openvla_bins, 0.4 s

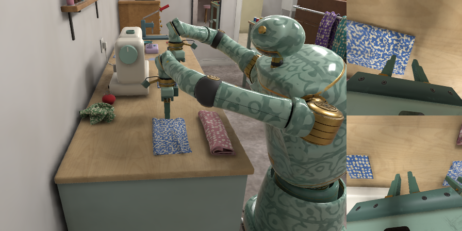R 10 -189 1318, 0 89 45, 34 42 -84, 20. L -25 -9 1159, 0 91 40, -6 -40 91, 44. Base. Camera 686, 0 -89 -46

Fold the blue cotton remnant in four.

128 128 128 128 128 128 46 127 130 129 128 128 128 101 128 128 128
